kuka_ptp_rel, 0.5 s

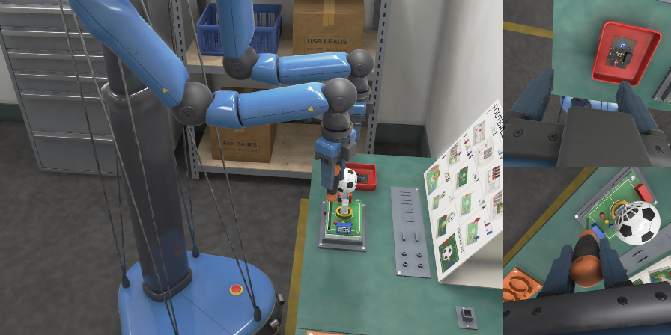R joints -38 29 73 0 -103 34, 491 109 205, -1 0 -100, -8 100 0, 33. L joints 36 -5 103 0 -98 0, 341 407 116, 1 0 -100, 59 -81 0, 84. Torso joints 832. Base. Camera 1123 -775 1045, -57 56 -60, 72 70 -3

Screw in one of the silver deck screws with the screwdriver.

R: PTP_REL {A1 -0.23, A2 -0.03, A3 0.00, A4 -0.13, A5 0.07, A6 64.42}
R: GRIP(0.0)
L: PTP_REL {A1 0.01, A2 0.04, A3 -0.06, A4 0.00, A5 0.01, A6 -0.01}
